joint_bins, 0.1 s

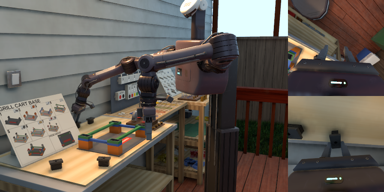R joints 77 43 -106 31 -50 6 121, 635 -556 55, 28 -20 -94, 56 83 -1, 31. L joints 116 62 -123 112 -77 8 123, 438 303 196, 0 0 -100, 25 97 0, 52. Torso joints 801. Base. Camera 837 1401 564, -32 -93 -18, -94 33 0

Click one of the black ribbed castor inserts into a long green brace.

131 132 129 135 125 125 127 54 128 128 128 128 128 128 128 121 128 128 128 128
